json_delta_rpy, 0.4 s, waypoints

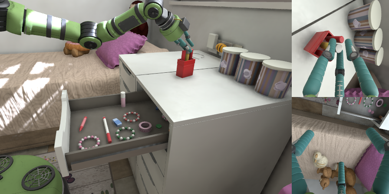R 440 88 1022, 0 0 -100, 0 100 0, 102. L 609 621 825, 47 60 -65, 40 51 76, 22. Camera 770 -134 982, -37 80 -47, 90 43 3

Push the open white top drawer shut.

{"left": {"position": {"x": 0.0, "y": 0.0, "z": 0.6}, "grip": 0.32}}
